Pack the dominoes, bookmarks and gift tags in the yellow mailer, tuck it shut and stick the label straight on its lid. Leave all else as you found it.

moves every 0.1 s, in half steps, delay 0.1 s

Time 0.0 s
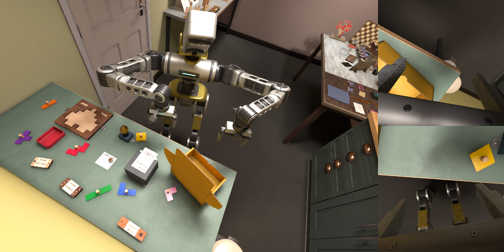C554 R487684379500600500401500514110e422640409 L572680357500600500599500486110e627635404

hold
R502498506497504508500
R505494513491508521500
R514490525483514539500e558438483
R520484533477522555500e596390487
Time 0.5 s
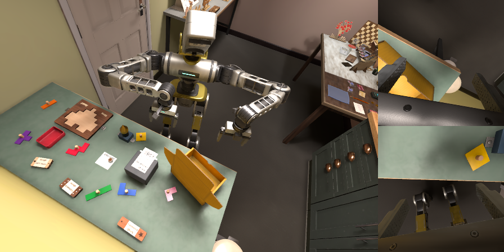C554 R487683381489599496402490518110e424637408 L572680357500600500599500486110e627635404

R520478539471524563500e628368503
R517476538469524562500e648376520
R513480533473520552500e637410529
R512484523480514536500e607442530
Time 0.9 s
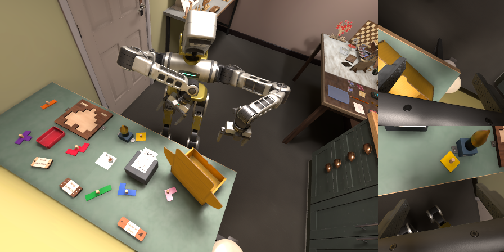C554 R492679389445582482420455540110e450613408 L572680357500600500599500486110e627635404

R507492512489508522500e565470522
R502498506
hold
hold
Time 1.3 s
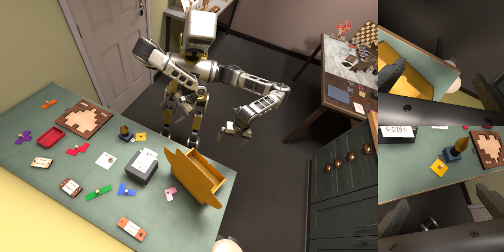C554 R493677392434572480429448547110e466605413 L572680357500600500599500486110e626635404

R497500499499500498462 L502498499500498500464
R481502495497504497500e487486512 L507490497498484501500
R458504487496508495500e474476521 L515480494498468501500
R433504477493512492500e445482520 L526468490497450503500
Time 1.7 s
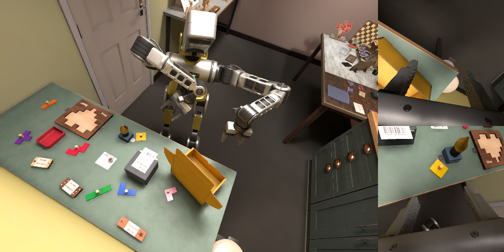C554 R490677391434573480429450549072e464603413 L573679357500600499600500494074e627635404

R413508470491516488500e420494515 L533458487497434503500
R398510465490520487500e396510509 L541448484496422506500
R391510464488522486500e390520516 L545444482496416506500
R391514464488524486500e396522524 L546444481497414508500
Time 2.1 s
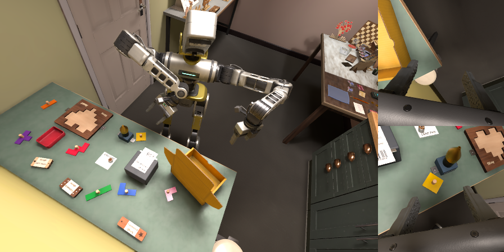C554 R470679384439577483432459561072e448602417 L581669353497600496590504544074e629632407

R391514464488526486500e405522532 L545446484499414507500
R390514462488526486500e407534531 L545446484499414509500
R390516462488526486500e400558529 L543446483497414510500
R390520462488528486500e406570529 L543446483499414509500
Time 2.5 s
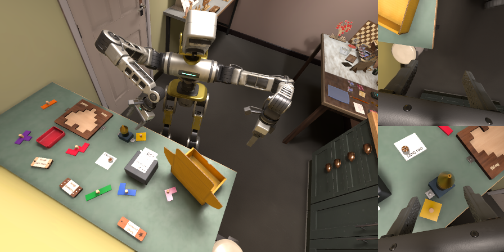C554 R446682377445582487442473577072e426608423 L591657350494600492545509589074e630629410

R391522464488530486500e419568530 L543448483500414511500
R393522463490530485500e435562530 L545448482501414513500
R393524463490530485500e448558527 L545446482501414513500
R392526466490530485500 L545442482501416513500
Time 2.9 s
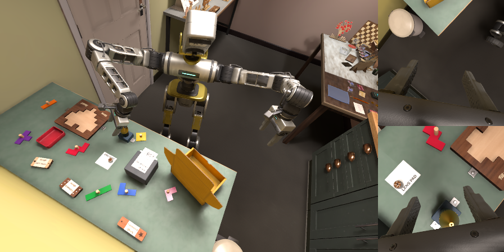C554 R423687369453588492458486590072e409622430 L601645346492599488481510598074e629625411

R392528468490530485500 L545442482501416514500
R394530467492530486500 L543448485501422514500
R396532466492530486500 L537456485501432513500
R405532471493528488500 L526468490501448508500
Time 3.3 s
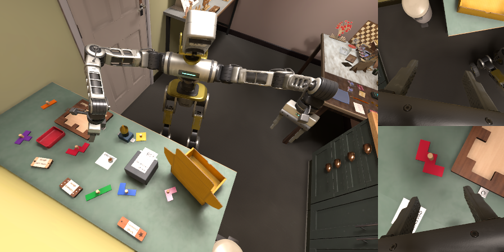C554 R399694362462592496479495598072e402632433 L610633342490598484428504570074e625620410

R417528475496524489500 L517480493500464506500
R438520480496518491500 L509490496501482504500
R460514486496512495500
R480508493497506499500 L500500500
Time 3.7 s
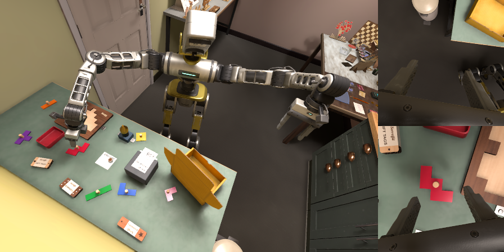C554 R382699358469595499496499600072e403637430 L613629341489598483414499552074e622617409

hold
R502498499500500500500
hold
B501500500
B508500497
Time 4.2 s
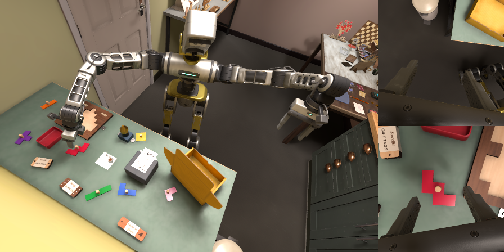C554 R381700357469595499498500600072e403638429 L613629341489598483415500552074e622617409

B522500492
B538500487
B549499484
B555499481
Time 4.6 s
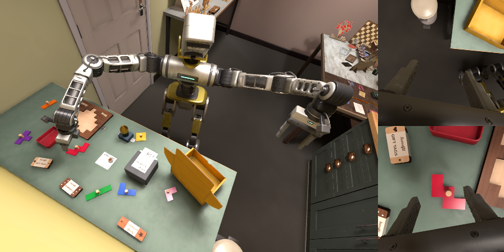C554 R376700350469595500500500600072e401638423 L608629327489598483416500555074e620617399

B556499481
B552499482
B543499485
B529500490
